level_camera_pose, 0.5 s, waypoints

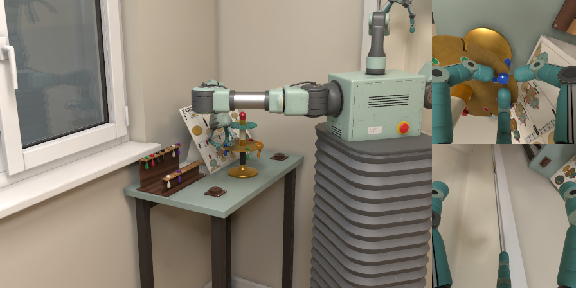R 647 114 1975, -10 91 41, -84 -30 46, 142, tips 0 -82 147, 71 41 147, -71 41 147. L 30 604 2046, 18 98 4, -96 18 -23, 28, tips 0 22 132, 20 -11 132, -19 -11 132. Base. Camera 729, 0 28 96, 100 2 0
R662528744490591541416470546142t500500500i500500500m500500500 L507651761518598504404518477028t500500500i500500500m500500500 B500500500

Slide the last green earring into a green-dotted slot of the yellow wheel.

L501647759517598504404518477029t500500501i501500500m500500501
